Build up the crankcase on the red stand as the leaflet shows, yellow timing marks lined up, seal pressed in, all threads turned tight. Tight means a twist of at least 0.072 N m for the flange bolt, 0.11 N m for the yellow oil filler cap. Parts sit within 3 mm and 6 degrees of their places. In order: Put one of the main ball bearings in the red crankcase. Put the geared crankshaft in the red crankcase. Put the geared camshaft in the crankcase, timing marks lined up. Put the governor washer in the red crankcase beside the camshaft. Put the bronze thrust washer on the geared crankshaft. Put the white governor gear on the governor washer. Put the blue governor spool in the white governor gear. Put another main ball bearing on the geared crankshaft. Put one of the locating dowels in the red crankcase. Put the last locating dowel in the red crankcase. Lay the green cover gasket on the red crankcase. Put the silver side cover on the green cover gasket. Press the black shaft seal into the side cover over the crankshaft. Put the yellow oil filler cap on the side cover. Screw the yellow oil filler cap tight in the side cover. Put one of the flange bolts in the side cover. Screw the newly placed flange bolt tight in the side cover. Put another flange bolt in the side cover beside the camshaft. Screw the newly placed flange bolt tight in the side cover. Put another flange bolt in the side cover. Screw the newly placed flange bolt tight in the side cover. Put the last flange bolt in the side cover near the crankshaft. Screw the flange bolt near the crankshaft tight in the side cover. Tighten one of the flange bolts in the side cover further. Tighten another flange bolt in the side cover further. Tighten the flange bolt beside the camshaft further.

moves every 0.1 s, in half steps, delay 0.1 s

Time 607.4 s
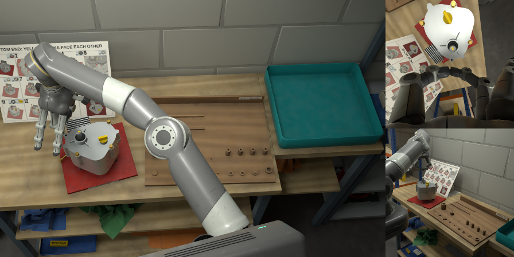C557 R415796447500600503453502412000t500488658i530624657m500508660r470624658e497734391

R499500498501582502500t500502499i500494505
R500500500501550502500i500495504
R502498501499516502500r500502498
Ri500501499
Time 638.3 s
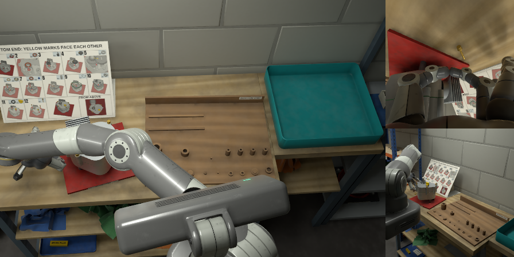C557 R395846439520588542418492557005t500484658i530620661m500512660r470619662e473750395

R480516497496466501500t500495500m500506500
R481518495496466499500
R481518495496466499500
R483518495496468499500r500502498e512512516
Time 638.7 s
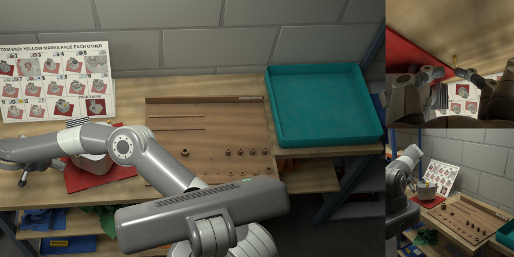C557 R390850438510590543406494533019t500478658i530625657m500520660r470623658e475750397

R489522503496478501500e509514513
R494524507498488501500e502516507
R497514503
R502504501500498500500
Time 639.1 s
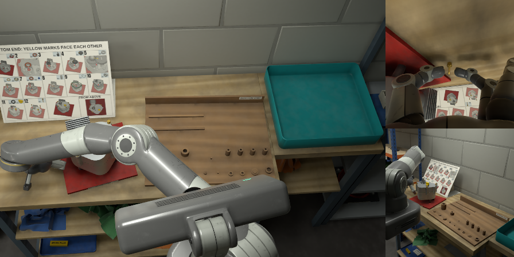C557 R388855438504591542402495519020t500477658i530625657m500520660r470623659e476754398

hold
hold
hold
hold
R500500500
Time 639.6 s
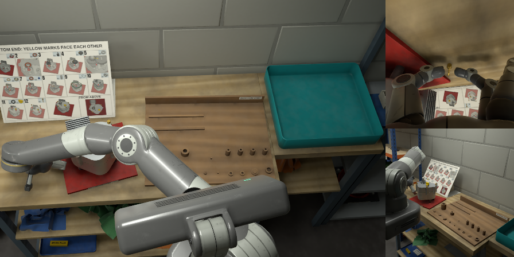C557 R388855439503590542402495519020t500477658i530625657m500520660r470623659e476753398

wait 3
R499504502
R501510504
R501512504500502500500
R501510504
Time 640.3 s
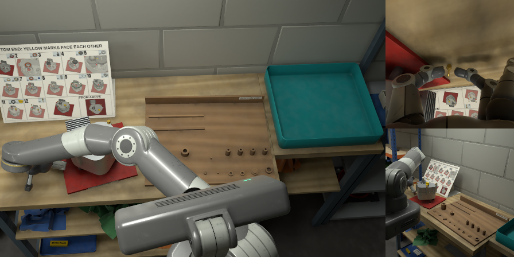C557 R388856439504590542402495519020t500477658i530625657m500520660r470623659e476755398

R499510502
R499510502
hold
hold
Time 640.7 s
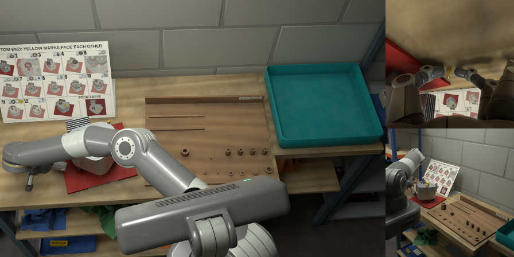C557 R388858440504590542402495520020t500477658i530625657m500520660r470623659e475756398

hold
R502502501t500505500m500495500r500502498
hold
Rt500505500m500495500
Rt500504500m500495500
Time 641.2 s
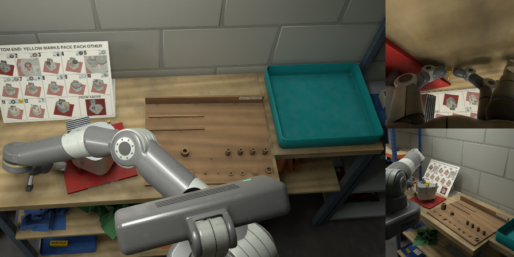C557 R388858440504590542402495520011t500482658i530625657m500516660r470622659e475756398

R500500500t500503500m500495500
Rt500503500m500495500
Rt500504500m500495500
Rt500500499i500499501m500498499r500502498
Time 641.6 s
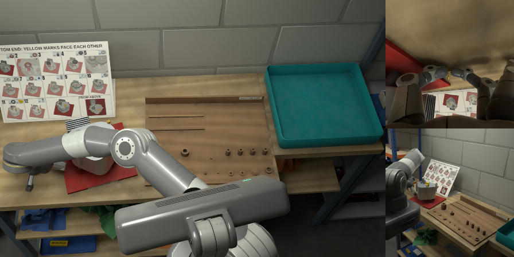C557 R388858440504590542402495519004t500484659i530625657m500511661r470622659e475756398

Rt500502498i500496503m500496497r500500499
Ri500494505r500497502
Rt500504498i500493506m500494497r500496503
Rt500505498i500492506m500493497r500497503
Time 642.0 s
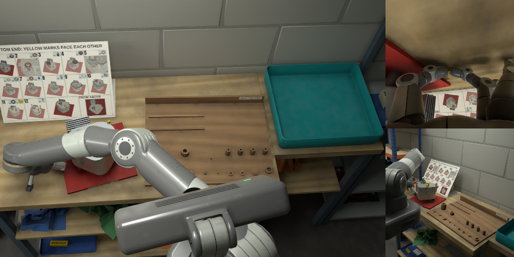C557 R388858440504590542402495519004t500484658i530621660m500511660r470615665e475756398

Rt500505497i500492506r500497502
Ri500492506m500492496r500497502
Rt500505497i500492506r500495503
Rr500494504
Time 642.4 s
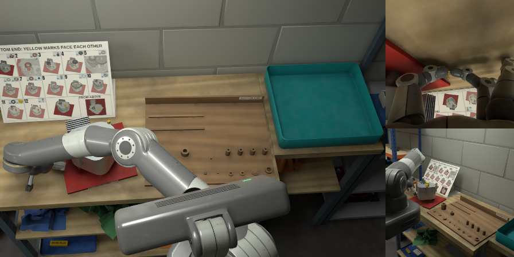C557 R388858440503590542402494519003t500484658i530617663m500511660r470610669e476756398

R502500501i500492506r500494504
R504496501r500494503
R504492501i500492505r500497502
R502490501i500492505r500498501
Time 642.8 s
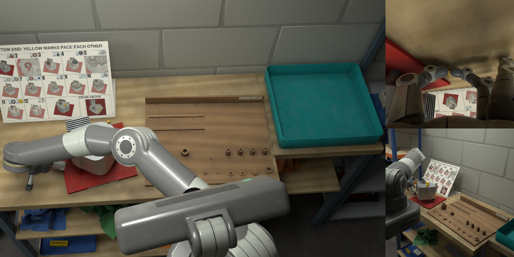C557 R388857440503591542402494519003t500484658i530612667m500511660r470603673e476755398

R501486498i500492505r500497501
R501480498i500492505r500499501
R501474498t500504498i500492505m500494497r500498501
R501472498t500503498i500496502m500496498r500500499
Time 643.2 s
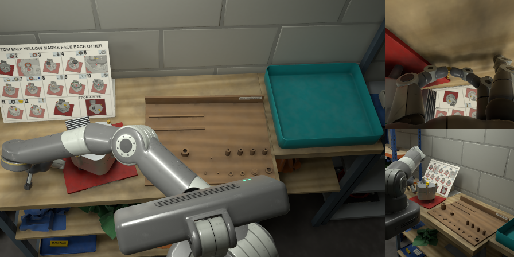C557 R388853440504590543402495519003t500484658i530602673m500511660r470602674e476752398

R499474496i500501499r500505496
R499472496i500503498r500504497
R501478498i500504497r500504498
hold
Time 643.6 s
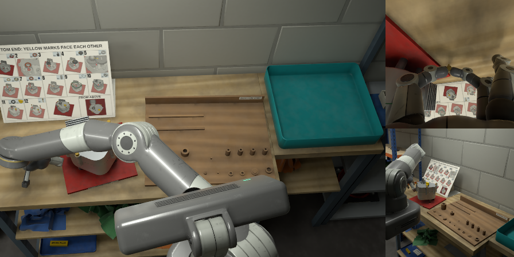C557 R388848439504590543402495519003t500484658i530603672m500511661r470605671e477748398

Ri500503498r500502499
hold
hold
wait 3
R500498500496500501500
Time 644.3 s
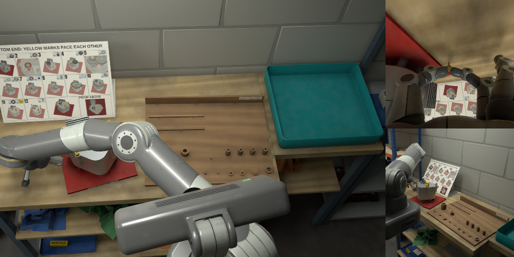C557 R388848439504590542402495519003t500484658i530606670m500511661r470607670e477748398

R499494502491500502500
R501492504487500501500
R499492502485500502500
R499492504482500504500m500495497
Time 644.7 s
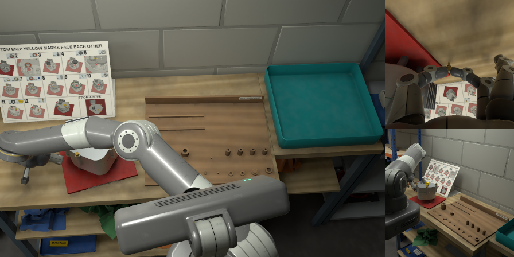C557 R388846439503593536402496520003t500484658i530606670m500511661r470607670e478749400

R501492504479500502500i500501500m500496497e508520515
R500494506477500502500m500495497
R498494506477500502500i500499500m500496498r500499500
R499496504479500502500i500498501m500495497
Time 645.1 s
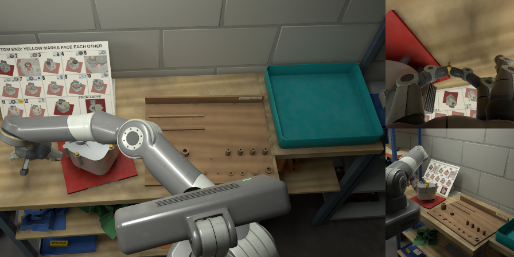C557 R388845440502598520402497520003t500484658i530607670m500511660r470607670e479753401

R499496504479500502500i500497502m500494497r500497502
R501498504481500501500t500504498i500495503r500495503
R499498504485500502500i500493503m500493496r500493504
R499500502489500501500t500505497i500495503m500492495r500493503
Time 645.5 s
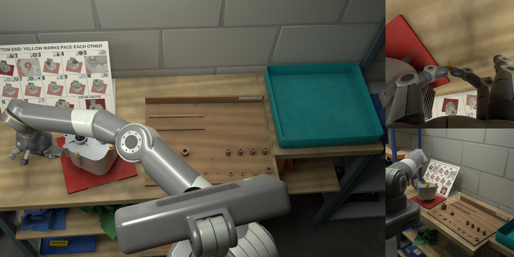C557 R387844440500600505402499520003t500484658i530602673m500511660r470602673e477758400

R501500502491502502500t500504498i500495502m500494497r500495502
Rt500503499i500501500m500496498r500501500
R500500500i500504498r500506497
Ri500507496r500507497
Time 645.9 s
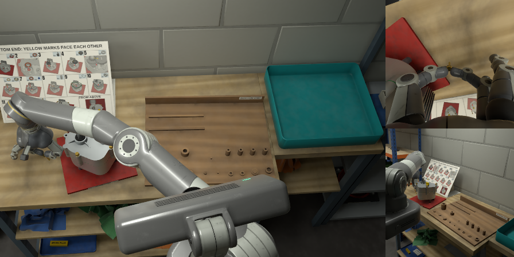C557 R387844441499600500402499521003t500484659i530599674m500511660r470599674e476760399

Ri500506497r500506497
hold
hold
R500500500t500503498i500501499r500502499
R500502500
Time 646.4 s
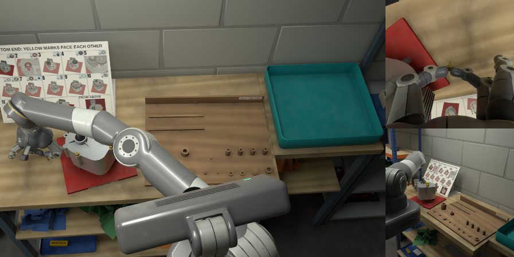C557 R387845441499600500402499521003t500484659i530606671m500511660r470607671e476760399

R500504500
hold
R503504505r500501499
R504502509i500499501m500495497r500499500
R503502511t500504497i500496502m500494497r500497501
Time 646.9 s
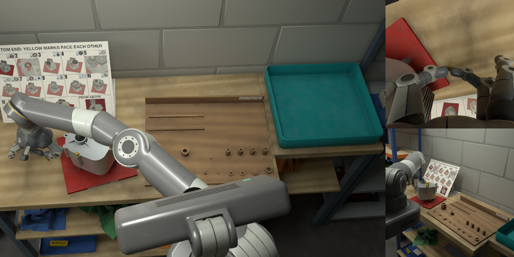C557 R387845441499600500402499521003t500484659i530607670m500511660r470607670e476760399

R503502511i500494503r500494503
R503500511t500503498i500497502m500496498r500497502
R501502511m500495498
R500504506m500496498r500499500
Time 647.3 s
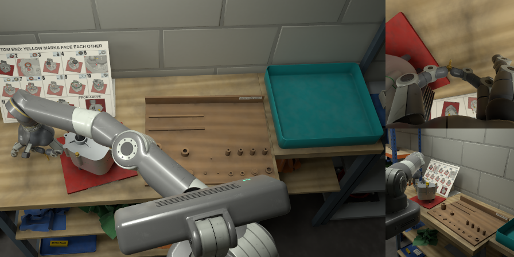C557 R388845444499600500402499521004t500484658i530602673m500511660r470603672e474762397

Ri500501499r500501499
R500506500t500504498m500495498r500501499
R500508500i500499500m500494497r500499501
Rt500505497i500496502m500493497r500496503
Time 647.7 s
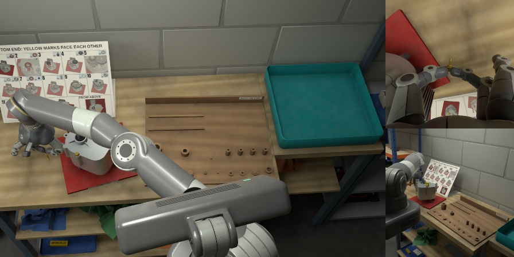C557 R388845444499600500402499521004t500484658i530603672m500511660r470603672e474762397

Ri500494503r500494503
Ri500494503m500492496
Rr500496502
Ri500497501
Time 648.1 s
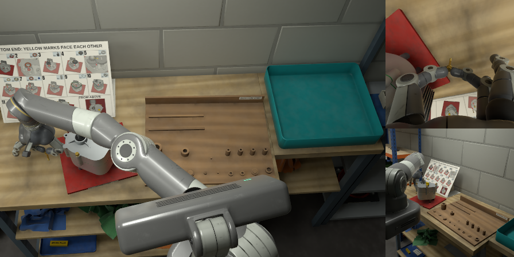C557 R388845444499600500402499521004t500484658i530597675m500511660r470597675e474762397

R500506500r500498501
hold
hold
R501502498
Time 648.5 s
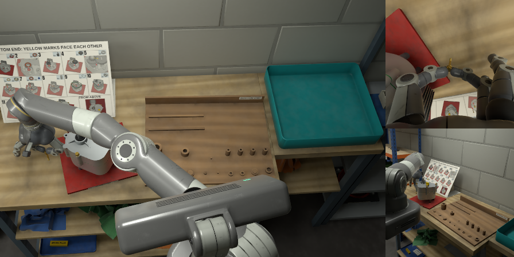C557 R388845444499600500402499521004t500484658i530595676m500511660r470595676e474763397

R501496498
R500490500
R500486500t500504498m500494497
R500486500t500503499i500504499m500496498r500504498
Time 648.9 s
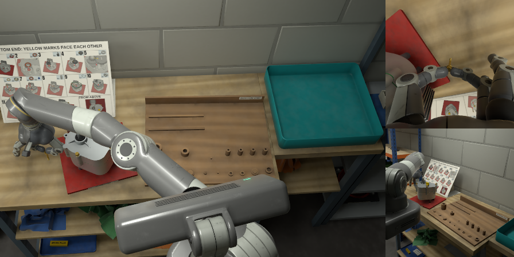C557 R388844444499600500402499521004t500484658i530595676m500511660r470595676e475761398

R500488500i500507497r500507496
Ri500508496r500509496
R502498501i500507496r500507496
hold
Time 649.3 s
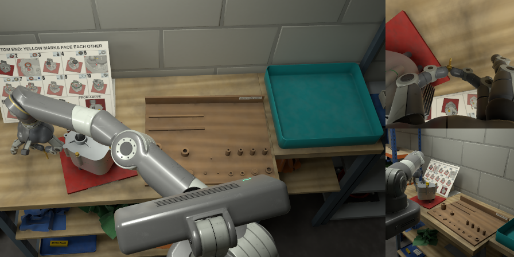C557 R388842444499600500402499521004t500484658i530603672m500511660r470604672e475760398

Ri500504498r500503498
hold
hold
R500478500
R500454500
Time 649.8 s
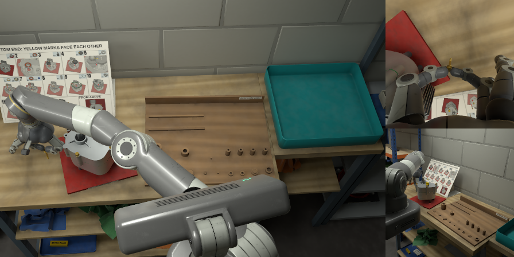C557 R388840444499600500402499521004t500484658i530607670m500511660r470606670e475759398

R502430501500498500500m500495498
R504416499501492498500m500496498
R508404500499476498500
R516404500499456498500t500503498i500499500m500495497
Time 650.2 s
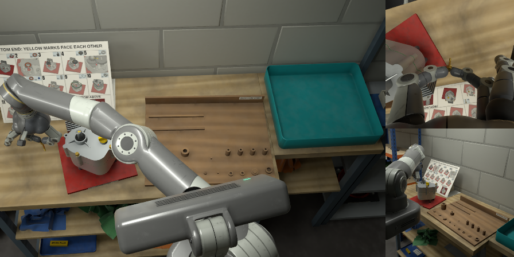C557 R389823444500600500401500512004t500484658i530607670m500511661r470606670e476749397

R524428502499440498500i500497502m500494497r500497502e520460512
R528456503499432496500t500504497i500494503m500493496r500494503e525474515
R528474503499428496500i500492504r500492504
R528478503499428496500t500505497m500492495r500493504
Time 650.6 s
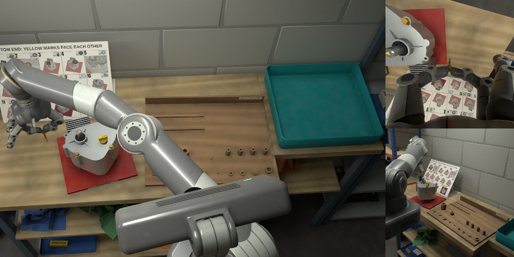C557 R394811445502600500407502463004t500484658i530601673m500511661r470601673e482741401

R531480502499428496500i500495503m500491495r500495503
R529480502501428496500i500496502r500496502
R528480503501428496500
R529480502501428498500
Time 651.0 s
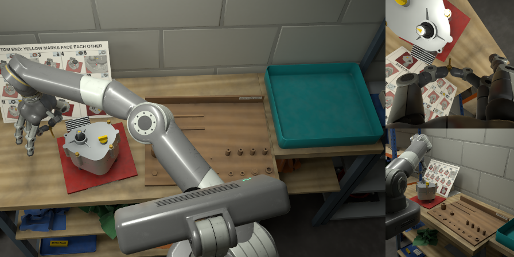C557 R401806446504600503442505419004t500484658i530596676m500511660r470595676e488734404

R529480502501430498500e539474517
R528480503502434499500e537478518
R522486502502442499500
R518492501501452498500
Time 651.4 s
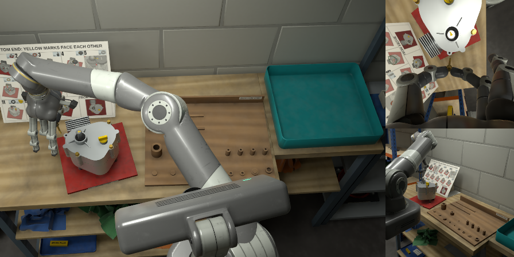C557 R406803446502600506489506401004t500484658i530595676m500511660r470595676e497728408

R515502500501466498500
R510510501500478500500
R506508502500488500500
hold
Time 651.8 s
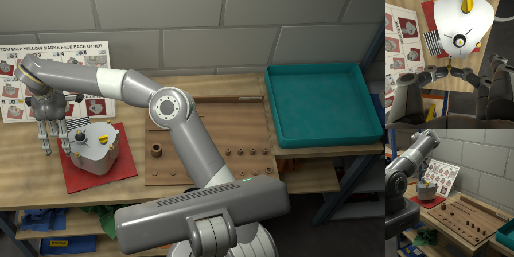C557 R409804447502600507509507401004t500484658i530595676m500511660r470595676e500727409

Rt500504498i500499500m500492496r500499500
Rt500503498i500501500m500495497r500501500
Rt500502499i500506498r500506497
Ri500508496r500508496
Ri500507496r500508496
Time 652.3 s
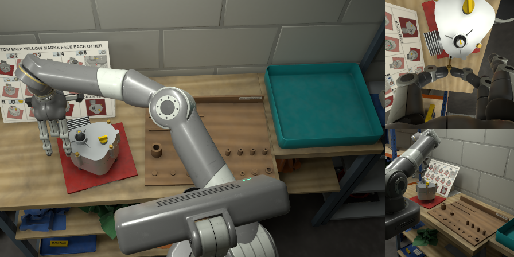C557 R409804447502600507508507401004t500484658i530599675m500511660r470598675e500727409

Ri500506497m500496498r500506497
hold
Ri500503498r500503498
R500500500
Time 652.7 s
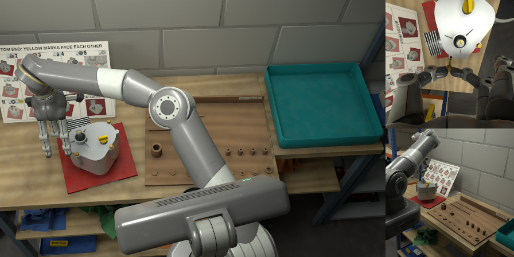C557 R409804447502600507508507401004t500484658i530606671m500511660r470605671e500727409

R502504499
R502510499
R502510499
R502510499
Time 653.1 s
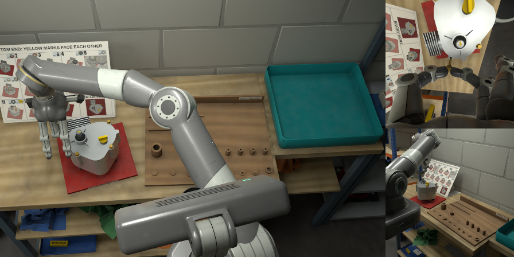C557 R409805446502600507508507401004t500484658i530607670m500511660r470607670e501727409

R502510501
R500510500
R500508500
R500508500
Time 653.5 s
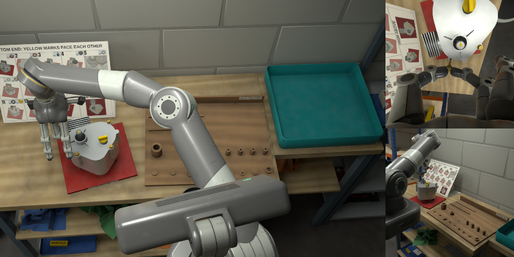C557 R409808446502600507508507401004t500484658i530607670m500511660r470607670e501728410

hold
hold
hold
R501514498
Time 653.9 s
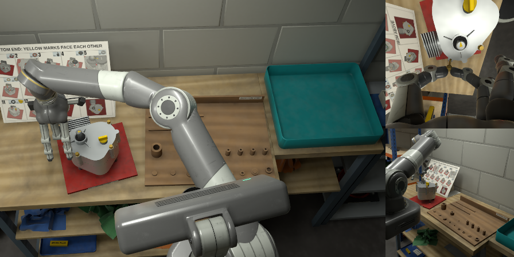C557 R409808446502600507508507401004t500484658i530607670m500511660r470607670e501728410

R500532500e506520510
R500538500
R500534500499500502500t500503498
R500528500
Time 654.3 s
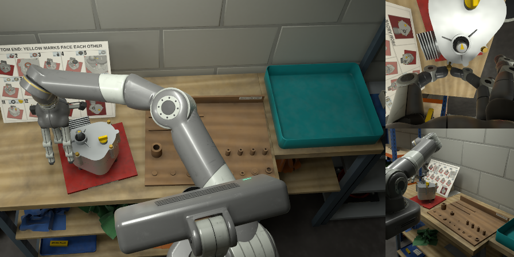C557 R409816446502600507508507401003t500484658i530607670m500511660r470607670e501732412

R502522501500506500500m500496498
R499514502500540500500
R499506502500576500500
R499504502500592500500i500499501m500495497r500499501e481514495
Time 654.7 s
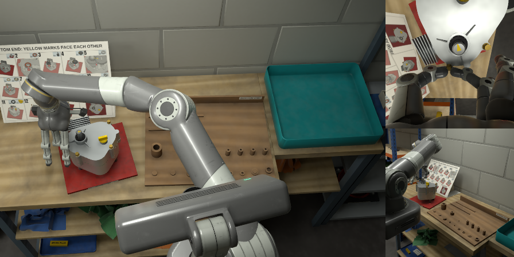C557 R409818447503600506479507403004t500484658i530607670m500511660r470607670e499734411

R499504502500594500500t500504498i500497502m500494497r500497502
R501504504500594500500i500494504r500494503
R501504502500588500500t500505498i500493504m500493497r500493503
R501504502500554500500t500506497i500494503m500492496r500493503e494510500
